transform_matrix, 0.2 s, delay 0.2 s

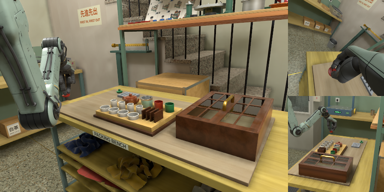R 485 347 105, 1 1 -100, 81 59 1, 5, tips 19 42 148, 31 67 150, 8 65 149, -13 49 77. Base. Camera -151 -499 351, 82 49 -29, 50 -87 -5
matrix: -0.589 0.808 0.006 0.485 0.808 0.588 0.006 0.347 0.001 0.009 -1.000 0.105; gripper: 0.005; thumb: 0.019 0.042 0.148; index: 0.031 0.067 0.150; middle: 0.008 0.065 0.149; ring: -0.013 0.049 0.077
base: 0.000 0.000 0.000

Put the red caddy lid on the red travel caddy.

matrix: -0.459 0.888 0.001 0.501 0.888 0.459 -0.002 0.266 -0.002 0.000 -1.000 0.142; gripper: 0.000; thumb: 0.020 0.049 0.146; index: 0.030 0.062 0.148; middle: 0.008 0.062 0.148; ring: -0.013 0.049 0.072
